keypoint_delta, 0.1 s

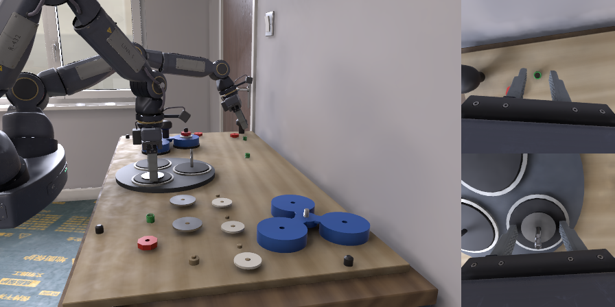R -199 310 933, 0 100 0, 24 0 -97, 70. L 54 281 1421, 44 90 -2, -4 0 -100, 37. Base. Camera 358, 0 27 96, 100 0 0

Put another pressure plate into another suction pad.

R500495499 L500500500 B500500500
